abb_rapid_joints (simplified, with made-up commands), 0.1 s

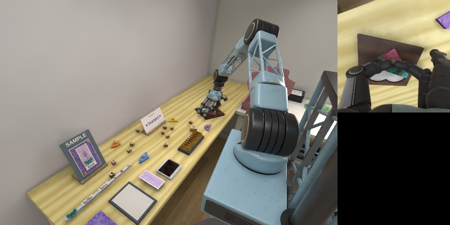R joints 76 60 17 82 -13 45 -120, 395 -675 28, 6 11 -99, 45 88 13, 6, tips 0 -17 158, 30 101 173, 0 12 160, -30 100 173. Torso joints 550. Camera 113 572 765, 39 -76 -52, -88 -47 3
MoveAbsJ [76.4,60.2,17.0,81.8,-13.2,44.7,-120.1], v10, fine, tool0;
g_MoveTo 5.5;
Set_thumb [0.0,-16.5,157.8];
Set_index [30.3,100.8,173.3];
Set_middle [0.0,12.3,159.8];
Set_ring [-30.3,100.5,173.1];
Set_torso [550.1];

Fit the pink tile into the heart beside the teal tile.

MoveAbsJ [76.3,60.3,17.0,81.9,-13.3,44.5,-120.0], v10, fine, tool0;
g_MoveTo 0.0;
Set_thumb [0.0,-13.5,156.1];
Set_index [30.3,100.5,173.5];
Set_middle [0.0,7.9,157.6];
Set_ring [-30.3,100.6,173.0];
